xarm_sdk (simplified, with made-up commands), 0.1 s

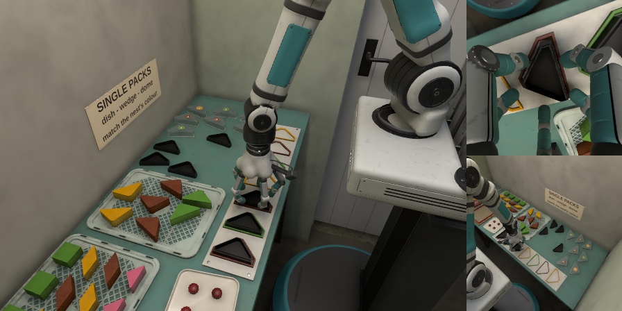R 380 134 41, 0 0 -100, 95 31 0, 70, tips 0 -42 146, 41 -14 147, 25 35 147, -25 35 147, -41 -13 147. Base. Camera 234 736 662, 26 -74 -62, -94 -33 0
arm.set_servo_cartesian([379.9, 134.4, 40.8, 179.9, 0.0, 107.8])
arm.set_gripper_position(374)
arm.move_thumb(0.0, -42.3, 146.3)
arm.move_index(41.3, -13.7, 146.6)
arm.move_middle(25.2, 34.9, 146.5)
arm.move_ring(-25.2, 34.7, 146.6)
arm.move_little(-41.0, -13.3, 146.8)
base.move(0.0, 0.0, 0.0)

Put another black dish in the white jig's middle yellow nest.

arm.set_servo_cartesian([388.1, 131.6, 57.1, 180.0, 0.0, 107.8])
arm.set_gripper_position(342)
arm.move_thumb(0.0, -39.3, 146.3)
arm.move_index(36.2, -11.7, 145.6)
arm.move_middle(22.2, 30.9, 145.5)
arm.move_ring(-22.2, 30.7, 145.6)
arm.move_little(-36.0, -11.3, 145.8)
base.move(-0.1, -0.1, 0.0)
